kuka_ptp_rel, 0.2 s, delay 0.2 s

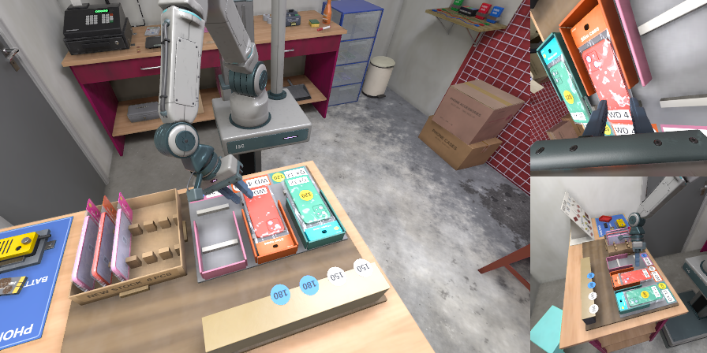R joints 38 27 10 112 32 55 -35, 486 -116 87, 11 52 -85, -23 -82 -53, 32. Torso joints 516. Base. Camera 899 -163 595, -67 18 -73, 26 96 -1

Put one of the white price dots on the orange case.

PTP_REL {A1 -4.86, A2 -4.04, A3 -1.63, A4 4.27, A5 3.43, A6 -9.08, A7 14.80}
